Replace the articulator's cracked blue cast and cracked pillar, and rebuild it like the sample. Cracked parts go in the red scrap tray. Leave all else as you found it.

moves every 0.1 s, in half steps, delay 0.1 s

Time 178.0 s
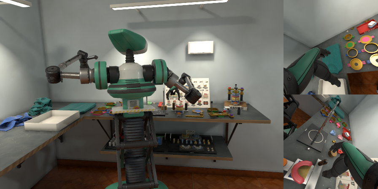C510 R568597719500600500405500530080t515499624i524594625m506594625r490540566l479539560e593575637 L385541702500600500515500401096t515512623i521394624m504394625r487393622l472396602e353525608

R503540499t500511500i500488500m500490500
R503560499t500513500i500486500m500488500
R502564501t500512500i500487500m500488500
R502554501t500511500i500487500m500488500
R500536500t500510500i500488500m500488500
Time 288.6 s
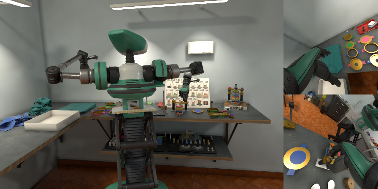C510 R595600712500600499452500412018t515530624i524563625m507562624r490540564l479539557e604527658 L385541703500600500515500401096t515512623i521394624m504394625r487393622l472396602e353526608

R507500499502606501500t502513496i499492497m499494497l501500498e518566425
R505500498500610500500t503515496i499491497m499493497r500500497l500500498
R505500498500612500500t503516495i498490497m500492497r500500497l500500498
R503498497500612500500t504516495i498489497l500500498e489584400
R504498495500612500500t504518494i498487496m500490496r500501497l500501498
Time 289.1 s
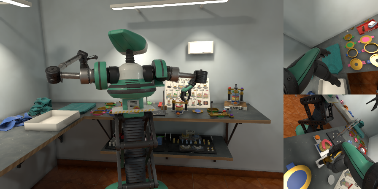C510 R596600712500600500402500482017t514531624i524564625m506563624r490540560l479539554e606543640 L385541702500600500515500401096t515512623i521394624m504394625r487393622l472396602e353526608

R504500495500610500500
R502500494500610500500m500491497l500501499e467550402
R500498494501612498500
R500500494501612498500r499501499l500501499
R498500495501612498500e453540429
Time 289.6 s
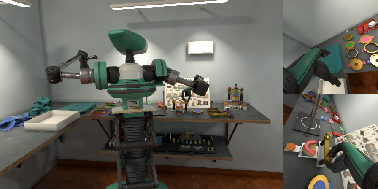C510 R596600712500600499429500571017t514531624i524563625m506563624r491541557l479541552e600558616 L385541703500600500515500401096t515512623i521394624m504394625r487393622l472396602e353526608

R498500495500610500500
R497500497500610500500m499490496r500502499
R497500497498610499500
R494500498499612497500
R496500498499612497500
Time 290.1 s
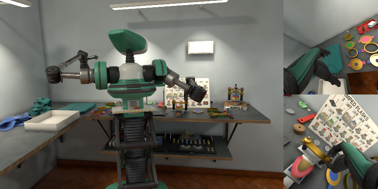C510 R596600711499600500517501598017t515531624i524563625m506562625r490543556l478541551e592565604 L385541703500600500515500401096t515512623i521394624m504394625r487393622l472396602e353526608

R496500500498612499500
R496500500498612499500e530508586
R495500502498610499500
R496500500499598497500
R497500503498580499500t505517495e523486587
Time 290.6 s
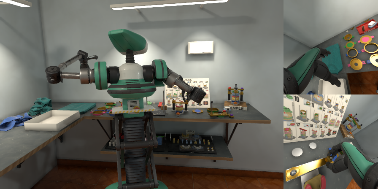C510 R595600711499600500591501541017t514531624i524563625m506562624r490543556l478541551e595569620 L385541702500600500515500401096t515512623i521394624m504394625r487393622l472396602e353526608

R497500503498570499500e548422578
R498500504497566501500e559374576
R499500502497566501500e547368575
R501500503497552501500
R501500503498528499500e509456532
